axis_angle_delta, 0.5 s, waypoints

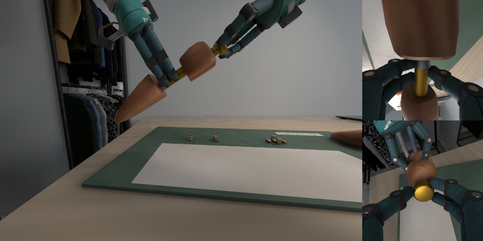R 487 -87 250, 10 80 -59, 97 -21 -12, 22, tips 0 -20 145, 12 18 147, -12 19 146. L 497 28 187, 21 -50 -84, 98 8 20, 13, tips 0 14 145, 12 -16 145, -12 -16 145. Base. Head 0 10. Camera 184 0 145, 98 0 -18, 0 -100 0

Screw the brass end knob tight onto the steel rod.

right position: 0.1 0.1 0.0; rotation: 0.04 0.84 -0.53 55.4; gripper: 0.4; thumb: 0.0 2.3 -0.9; index: 0.0 -1.4 -0.6; middle: 0.0 -1.8 -0.6
left position: 0.0 0.0 0.1; rotation: -0.74 0.16 0.66 0.2; gripper: 0.0; thumb: 0.0 -3.2 -1.9; index: 0.0 2.4 -1.0; middle: 0.0 2.9 -1.6
base: 0.0 0.0 0.0
head: -0.1 0.0
